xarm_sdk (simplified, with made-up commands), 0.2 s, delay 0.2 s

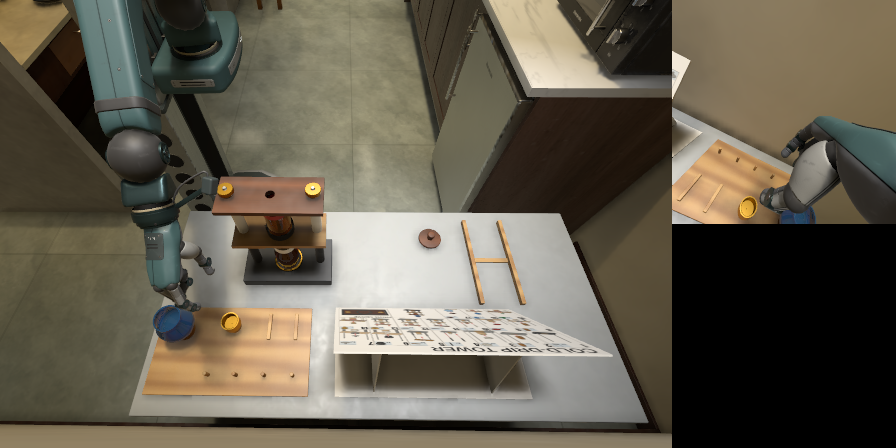R 192 -677 246, 24 -5 -97, -16 -99 1, 33, tips 15 14 124, 15 80 125, 7 43 74. Base. Camera 426 -889 787, 1 53 -85, 100 -2 -1
arm.set_servo_cartesian([191.8, -676.7, 246.3, 179.1, -14.4, -8.9])
arm.set_gripper_position(291)
arm.move_thumb(14.6, 13.6, 124.2)
arm.move_index(14.7, 79.8, 125.2)
arm.move_middle(6.6, 43.2, 73.7)
base.move(0.0, 0.0, 0.0)

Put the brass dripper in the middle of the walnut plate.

arm.set_servo_cartesian([188.4, -696.6, 146.3, 179.5, -22.0, -18.2])
arm.set_gripper_position(294)
arm.move_thumb(14.8, 13.4, 124.2)
arm.move_index(14.7, 80.0, 125.2)
arm.move_middle(6.6, 43.5, 74.4)
